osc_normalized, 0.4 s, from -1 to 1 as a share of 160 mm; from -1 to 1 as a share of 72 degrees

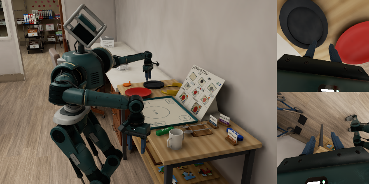R 473 -439 952, 0 0 -100, -98 21 0, 50. L 266 727 895, 0 6 -100, -25 -97 -6, 40. Base. Camera 723 -1342 1562, -24 91 -35, 97 25 -1

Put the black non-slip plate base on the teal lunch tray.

[0.000, 0.000, 0.000, 0.000, 0.000, 0.000, 0.09, 0.029, -0.016, -0.055, 0.000, 0.000, 0.000, 0.27, 0.002, 0.001, 0.000]
